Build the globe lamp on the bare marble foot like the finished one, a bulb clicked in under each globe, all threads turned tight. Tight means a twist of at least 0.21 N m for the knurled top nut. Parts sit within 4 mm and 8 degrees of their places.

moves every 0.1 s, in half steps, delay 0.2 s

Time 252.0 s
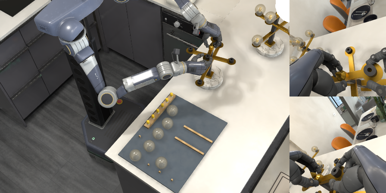C553 R550839558553525581583500445017t515524624i515568625m506544574r490541566l478540559e428852513 L558837576500600499400500504021t519473624i524432625m506440623r490457556l478459551e519807653

Lm500498501r500501504
Ri500499500 Ll500500503
L498498501500506500500t499498500i500501500m500503500r500501504l500500503
L497500500500540500500t500493499i500503499r500501503l501500502
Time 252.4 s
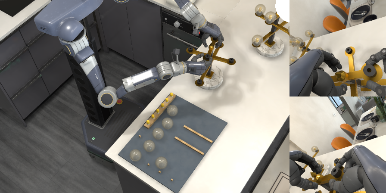C553 R550839558553525581583500445017t515524624i515568625m506544574r490541566l478540559e428852513 L557837576500600499400500504037t516479624i524428625m506426625r490459562l478461557e519807653

L497500500500576500500t499499500i500501500r500500503e492516552
L498500501500594500500t500493499i500504500m500504499r500499500l501500499
L498500501500596500500t500503501i500498501m500500501r500500501l500501500
Ri501500500 L500500500499596498500t500503501i500499500m500499500
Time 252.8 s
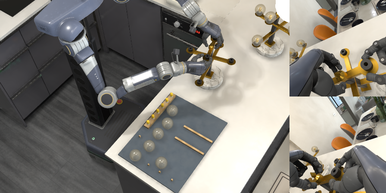C553 R549839558553525581583500445017t515524624i515568625m506544574r490541566l478540559e428852513 L557837575499600500405499533030t515475623i524430625m506429625r490460566l479461559e518809659

L499498498497596500500l500500501
L499498498498596501500t500501500m500499500e503508480
Ri499500500 L498500497500596500500
Ri499501500 L498498497499596498500
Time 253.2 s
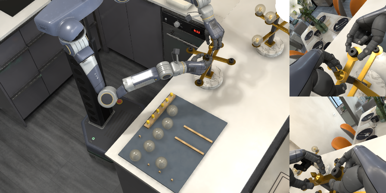C553 R549839558553525581583500445017t515524624i516569625m506544574r490541566l478540559e428852513 L558837576499600500450499587033t515477624i524429625m506429625r490460566l479461560e516815664

L498498497499592498500t500498500i500502500m500503500
L498498497499558498500t500492499i500503500m500504499r500500499l500500499
Lt500497500i500502500m500503500
Lt500497500i500504500m500504500
